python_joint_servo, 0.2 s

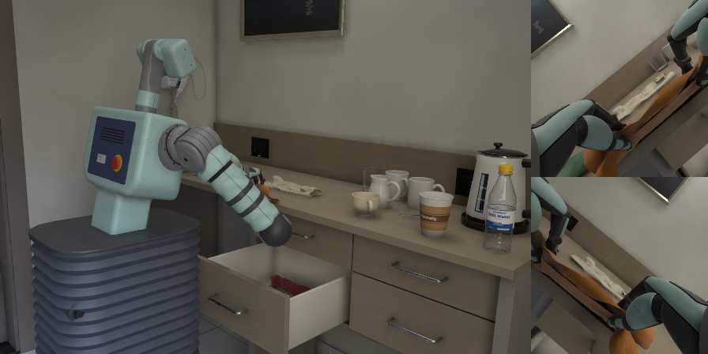R joints 41 35 -47 144 28 -117 106, 449 -78 878, 47 17 -87, 88 -1 47, 0, tips 11 32 106, 14 44 106, 4 45 105. L joints 41 31 -47 142 27 -118 104, 449 61 878, 46 -18 -87, -88 0 -47, 0, tips 11 -33 106, 22 -40 105, 3 -45 106. Torso joints 162. Base. Camera -674 -1306 1259, 67 71 -20, 73 -69 2
right.servo_j([0.711, 0.613, -0.813, 2.510, 0.489, -2.045, 1.853])
right.gripper.move(0.000)
right.move_thumb(0.011, 0.032, 0.106)
right.move_index(0.014, 0.044, 0.106)
right.move_middle(0.004, 0.045, 0.105)
left.servo_j([0.716, 0.540, -0.824, 2.481, 0.465, -2.060, 1.821])
left.gripper.move(0.000)
left.move_thumb(0.011, -0.033, 0.106)
left.move_index(0.022, -0.040, 0.105)
left.move_middle(0.003, -0.045, 0.106)
torso.move(0.162)
base.move(0.000, 0.000, 0.000)

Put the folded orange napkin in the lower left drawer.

right.servo_j([0.706, 0.617, -0.821, 2.510, 0.476, -2.037, 1.854])
right.move_thumb(0.015, 0.051, 0.099)
right.move_index(0.016, 0.030, 0.101)
right.move_middle(0.003, 0.042, 0.104)
left.servo_j([0.711, 0.543, -0.833, 2.481, 0.453, -2.053, 1.823])
left.move_thumb(0.014, -0.052, 0.099)
left.move_index(0.016, -0.029, 0.100)
left.move_middle(0.003, -0.039, 0.103)
